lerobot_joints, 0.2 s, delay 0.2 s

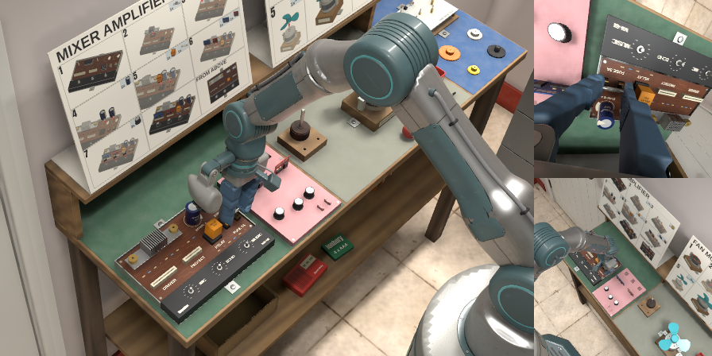R joints -1 48 99 18 34 -11, 598 59 39, 0 17 -98, 5 98 17, 30. Torso joints 249. Base. Camera -42 876 1429, 36 -52 -77, -76 -64 8
{"j1.pos": -1.5, "j2.pos": 48.5, "j3.pos": 99.0, "j4.pos": 18.3, "j5.pos": 33.6, "j6.pos": -11.0, "grip.pos": 33, "t1.pos": 248.9, "forward.pos": 0.0, "left.pos": 0.0, "turn_left.pos": 0.0}

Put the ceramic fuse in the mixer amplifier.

{"j1.pos": -1.7, "j2.pos": 49.0, "j3.pos": 98.8, "j4.pos": 19.1, "j5.pos": 33.0, "j6.pos": -11.2, "grip.pos": 0, "t1.pos": 248.9, "forward.pos": -0.1, "left.pos": 0.0, "turn_left.pos": 0.0}
